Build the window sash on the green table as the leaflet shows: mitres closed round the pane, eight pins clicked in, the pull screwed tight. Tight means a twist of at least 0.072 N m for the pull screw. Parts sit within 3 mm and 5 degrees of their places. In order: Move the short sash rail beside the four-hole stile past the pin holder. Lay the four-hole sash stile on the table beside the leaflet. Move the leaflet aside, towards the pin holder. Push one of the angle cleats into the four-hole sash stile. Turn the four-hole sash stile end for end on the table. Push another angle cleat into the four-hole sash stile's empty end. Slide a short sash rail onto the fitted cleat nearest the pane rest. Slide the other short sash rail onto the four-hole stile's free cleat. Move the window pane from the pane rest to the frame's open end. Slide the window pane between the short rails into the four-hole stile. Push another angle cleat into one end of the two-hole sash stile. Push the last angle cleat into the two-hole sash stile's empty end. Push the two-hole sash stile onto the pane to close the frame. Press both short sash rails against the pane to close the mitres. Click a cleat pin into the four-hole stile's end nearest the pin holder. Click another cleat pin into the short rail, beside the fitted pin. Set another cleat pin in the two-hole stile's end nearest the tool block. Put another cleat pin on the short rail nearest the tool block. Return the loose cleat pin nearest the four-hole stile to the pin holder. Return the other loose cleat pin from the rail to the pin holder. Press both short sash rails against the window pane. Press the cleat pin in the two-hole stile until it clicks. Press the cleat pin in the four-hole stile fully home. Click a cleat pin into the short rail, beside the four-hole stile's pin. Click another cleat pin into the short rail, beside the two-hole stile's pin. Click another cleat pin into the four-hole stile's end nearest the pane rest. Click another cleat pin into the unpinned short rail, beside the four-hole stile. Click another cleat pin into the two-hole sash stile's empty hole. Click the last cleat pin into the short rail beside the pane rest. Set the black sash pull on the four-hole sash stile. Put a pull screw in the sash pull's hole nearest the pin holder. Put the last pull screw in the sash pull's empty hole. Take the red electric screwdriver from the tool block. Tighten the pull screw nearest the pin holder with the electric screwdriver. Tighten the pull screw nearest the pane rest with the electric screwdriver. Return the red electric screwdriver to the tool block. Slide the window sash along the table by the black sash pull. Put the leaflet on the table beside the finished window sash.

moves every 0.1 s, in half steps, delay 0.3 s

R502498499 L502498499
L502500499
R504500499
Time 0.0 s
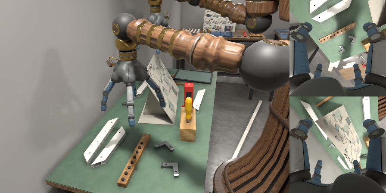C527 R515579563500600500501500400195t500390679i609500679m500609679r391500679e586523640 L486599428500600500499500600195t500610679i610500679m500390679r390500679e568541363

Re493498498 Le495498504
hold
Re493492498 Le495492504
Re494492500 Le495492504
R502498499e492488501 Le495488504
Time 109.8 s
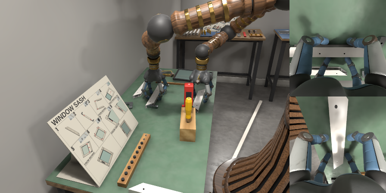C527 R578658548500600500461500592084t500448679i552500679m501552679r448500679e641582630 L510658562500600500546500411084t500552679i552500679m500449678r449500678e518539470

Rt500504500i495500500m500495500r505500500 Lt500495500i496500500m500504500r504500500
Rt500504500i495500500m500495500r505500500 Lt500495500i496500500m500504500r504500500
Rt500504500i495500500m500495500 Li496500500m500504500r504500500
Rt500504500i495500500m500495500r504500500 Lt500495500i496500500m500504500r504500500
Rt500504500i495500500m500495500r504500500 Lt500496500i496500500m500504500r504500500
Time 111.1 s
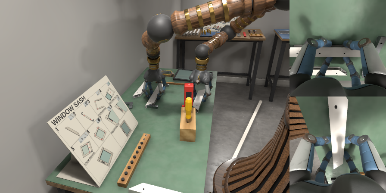C527 R578658548500600500461500592062t500459679i540500679m500540679r461500679e641582630 L510658562500600500546500411061t500539679i539500679m499459679r458500679e518539470

R502496499i481496492m497481492r518504493 Lt500484493i480499491m501522491r521501491
R502478499t500512495r515506493 L501500497i482497492m502518492r519504492
R501460502500498500500t500511495i481493492m495482492r515507494 L500500494500502500500i483495493m504516493r517507493
R499450513500484500500i481492492e485466521 L499500492t500488495i484494493m505516493r517508493
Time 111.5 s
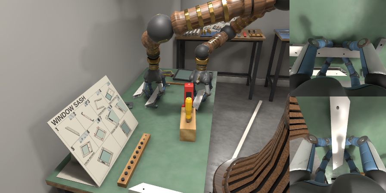C527 R578658548500600500461500592050t500465677i535504677m503535677r467496676e641582630 L510658562500600500546500411050t500535678i536502677m498465677r463496678e518539470

R494450528500466500500e481448533 L499500492500502500500r517509493
R488468546500446500500i481491491r515509493e486438542
R482488559500432500500e491432544 Li484493493m506516493r517511493
R481498566499426498500e495430543
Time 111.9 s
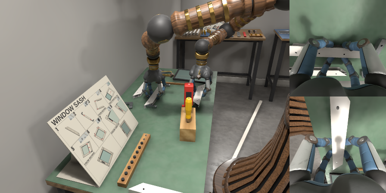C527 R577649550500600500453500588050t500465677i535504678m503535677r467496677e640578632 L510658561501600500545500411049t500534677i534503677m497465677r464496677e517539469

R481500566499424498500i481490491m493482492r514510494e498434539 Li484492493m507516493r517512493
R482500565500424500500e499436535
R482500565500424500500i481488491m492482492e500436532 Li484491492m508516493r517513492
R480498566500424500500e500440528
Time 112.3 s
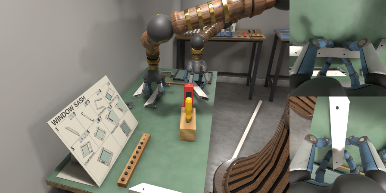C527 R573647563500600500415500552050t500465677i535504678m503535677r467497676e638564642 L510658561501600500545500410049t500534677i534503677m497466677r464496677e517539469

R482500565500426500500i481487491r514511494e501444523 Li484490493r517514492
R484500558500430500500e501452519
R485504551500440500500m491482492r514512494e498464511 Li484489493m509516493r517515492
R490514534500458500500e498482505
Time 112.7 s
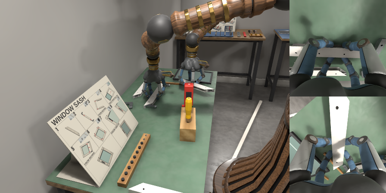C527 R569647578500600500400500496050t500465677i535503678m503535677r467497677e638550649 L510658561501600500545500410049t500534677i534503677m497465677r464496677e517539469

R496522519500478500500i481486491m490482492r514513494 Li484488492m510516493
R500516506500490500500
R501504502
Li484487492m511516493
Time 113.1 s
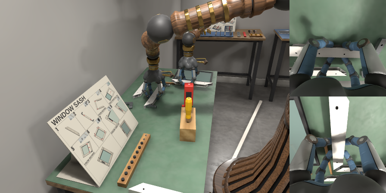C527 R566650587500600500409500458051t500465677i535503678m503535677r467497677e638541652 L510658561501600500545500410049t500534677i534503677m497465677r464497677e517539469

Ri481485491m488482492r514514494
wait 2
Li484486492m512516492
R501498497
R500498496t501512495m487482492
hold
Li483486492m513516492
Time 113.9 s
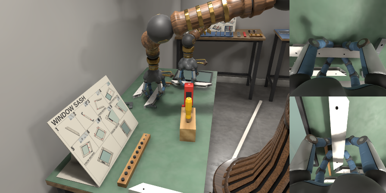C527 R566652588500600500411500455051t500465677i535503678m503535677r466498677e638542652 L510658561501600500545500410049t500534677i534502677m497465677r464497677e517539469

Rt501512495m486482491
hold
R501500497 Lt499489495m514516492
R500516494500502500500
R496532491500504500500
R492530495
R486516503
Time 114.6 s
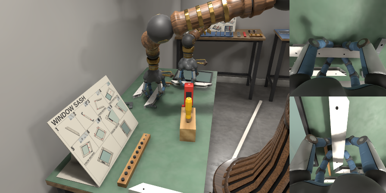C527 R565652588500600500411500455051t500465677i535503678m503535677r466498677e638542652 L510658561501600500545500410049t500534677i535502677m497465677r464497677e517539469

R485506506
R483500507
R483498505e484496493
R481498505
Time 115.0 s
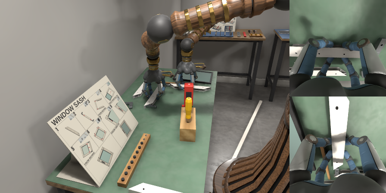C527 R563658587500600500410500457051t500465677i535503678m503535677r466498677e636547649 L510658561501600500545500411049t500534677i535502677m497465677r464497677e517539469

R477498507501500502500
R471498509
R470498512
R470498512
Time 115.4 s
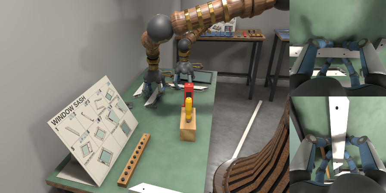C527 R559658589500600500410500457051t500465677i535503678m503535677r466498677e634546648 L510658561501600500545500411049t500534677i535502677m497465677r464497677e517539469

R471498509
R473498508
R480498508e480498488
R486498503
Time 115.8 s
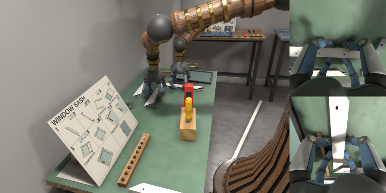C527 R552658591500600500410500457051t500465677i535503678m503535677r466498677e631546647 L510658561501600500545500411049t500534677i535502677m497465677r464497677e517539469

R493498503
hold
hold
hold
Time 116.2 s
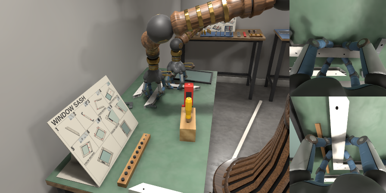C527 R547658593500600500410500457051t500465677i535503678m503535677r466497677e628546645 L510658561501600500545500411049t500534677i534502677m497465677r464497677e517539469

Rt501506497i490496496m496491496r508504497 Lt499494498i491496497m504509497r509504497
Rt500499500i499500500m500499500r501500500 Lt500501500i499500500m500501500r501500500
Ri501500500m500501500r499500500 Li501500500m500499500r499500500
Rt500498500i502500500m500502500r498501500 Lt500502500i502500500m501498500r499501500
Rt500498500i502499500m499502500r497501500 Lt500502500i503499500m502498500r498501500
Rt500498500i503499500m499503500r497501500 Lt500503500i503499500m502497500r497501500
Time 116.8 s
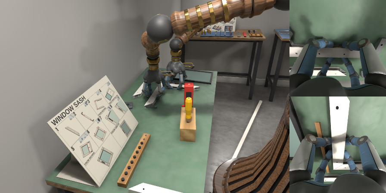C527 R547658593500600500410500457052t500463677i536504678m504536678r466496677e628546645 L510658561501600500545500411051t500535678i535502677m496464677r463496677e517539469

Rt500490501i511498501m498511501r489502501 Lt500512501i510499501m503489501r489503501
Rt500487501i517497501m497517501r486503501 Lt500518501i514499501m504482501r483504501
Rt500487501i517496501m496517501 Lt500519501i515498501m504481501r481505501
Rt500490500i513497500m497514500r493501501 L502502499t500514501i513498501m503485501r485504501
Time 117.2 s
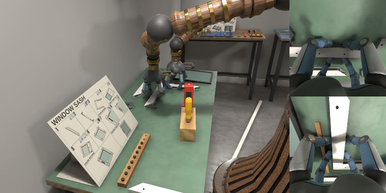C527 R547658593500600500410500457058t500461678i539504678m503538678r463497677e628546645 L510658561500600500545500411056t500537677i538502677m496462677r461496677e517539469

Rt500497500i509497500m498509500 Li509499501m503490501r489503501
Rt500501500i502499500m499502500r496500501 Lt500502500i502500501m500497501r497500501
R502500499t500503499i495501499m501495499r502500499 Lt500492499i489500498m499510499r510499499
Rt500508498i485501497m501485497r511500497 Lt500485497i480500495m499520496r520499496
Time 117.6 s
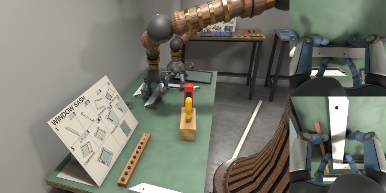C527 R547658593500600500410500457091t500446678i556499678m499557679r451500678e628546645 L510658561500600500545500411094t500558679i553500678m501444678r443501678e517539468

Rt500513496i478501494m501477494r519500494 Lt500483496i477500493m499524494r524499494
Rt500513496i479500494m500479494r518500494 Lt500486497i484500495m500520495r520499495
Rt500494502i507500503m500507503r488500503 L502486499t500507503i514500504m500489504r490500504
Rt500489504i515500506m499514505r481501505 L502464499t500513505i519498506m502482506r483501506e496480500
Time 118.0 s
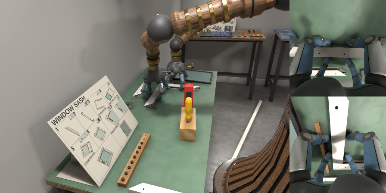C527 R547658593500600500410500457078t500452677i549500677m500549677r457500677e628546645 L510658561500600500545500411073t500548677i541500675m500455676r455501676e517539468

Rt500488504i517500506m498516505r479502505 L500440489t500514504i520497505m502480505r481501506e489460489
Rt500496502i507500502m500506502r491501502 L500426472t500504501i507499501m500493501r494500501
R503488501m500501500r495500501 L500430444t500499499i499500499m500501499r501500499
R503466501t500501500m500498500r496499501 L497450409t500497499i496500499e490464414
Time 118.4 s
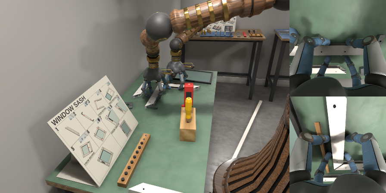C527 R547658593500600500410500457081t500450678i549500678m500550678r451500678e628546645 L510653561500600500545500410083t500552679i551500679m500450679r450500679e517537468

R488444492i499500499m500498499 L497464387e495468399
R465432475r501499500 L498468380e501466397
R439446455r503500499 L496472379e508470398
R412470440i499500500r503500499 L494472380e514466394
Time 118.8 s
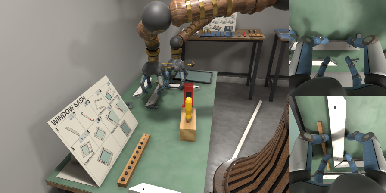C527 R546653593499600500410500457085t500448679i554500680m500553679r445501680e628544646 L509640546500600501545501411086t500552679i553500679m500447679r448500679e514526454

R400490432 L496476379e520468398
R402496431r501500500 L498480379e526472402
R417494442 L498482380e532474401
R441496459 L499486382e538474404
